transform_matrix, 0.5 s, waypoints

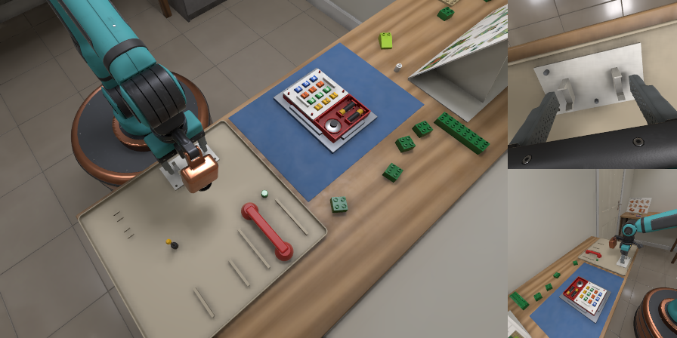R 516 -124 41, 0 0 -100, 27 96 0, 84. Camera 846 -274 646, -27 33 -91, 81 59 -3
matrix: -0.963 0.269 -0.004 0.516 0.269 0.963 0.000 -0.124 0.004 -0.001 -1.000 0.041; gripper: 0.084

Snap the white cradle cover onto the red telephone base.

matrix: -0.963 0.269 -0.002 0.516 0.269 0.963 -0.001 -0.124 0.002 -0.002 -1.000 0.024
